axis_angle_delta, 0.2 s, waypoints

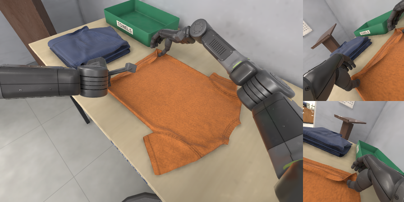R 750 -214 33, 17 40 -90, 85 41 34, 39, tips 15 20 124, 21 74 125, 4 74 125, -13 75 121, -28 77 109. L 610 27 32, 33 -8 -94, -94 -15 -32, 40, tips 15 -20 124, 21 -74 125, 4 -74 125, -13 -75 122, -28 -77 109. Base. Head -14 43. Camera 161 -22 447, 58 -18 -80, -24 -97 4

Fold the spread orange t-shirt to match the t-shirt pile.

right position: 0.2 0.2 2.1; gripper: 4.3; thumb: 0.0 -0.1 0.0; index: 0.0 0.1 0.0; middle: 0.0 0.1 0.0; ring: 0.0 0.1 0.0; little: 0.0 0.1 0.0
left position: 0.3 0.1 2.1; gripper: 4.3; thumb: 0.0 0.1 0.0; index: 0.0 -0.1 0.0; middle: 0.0 -0.1 0.0; ring: 0.0 -0.1 0.0; little: 0.0 -0.1 0.0
base: 0.0 0.0 0.0
